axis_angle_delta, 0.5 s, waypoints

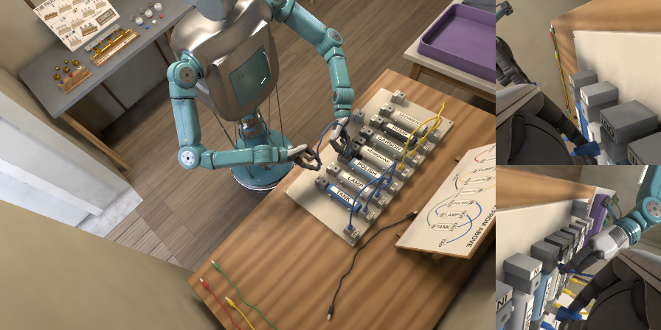R 563 -109 143, 87 16 -47, -18 98 1, 3, tips 15 35 124, 16 60 125, 7 45 62. L 601 36 90, 81 -15 -57, 17 99 -2, 2, tips 14 -35 124, 16 -60 125, 7 -45 62. Base. Camera 877 -517 1147, -46 21 -87, 69 70 -20

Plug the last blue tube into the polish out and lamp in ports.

right position: 0.1 0.0 0.0; gripper: 0.0; thumb: 0.1 1.6 -0.6; index: 0.3 -1.6 -0.6; middle: 0.0 0.0 0.0
left position: -0.1 0.2 -0.7; rotation: 0.61 0.79 0.09 0.6; gripper: 0.0; thumb: 0.3 -1.6 -0.5; index: 0.3 1.5 -0.5; middle: 0.0 0.0 0.1
base: 0.0 0.0 0.0
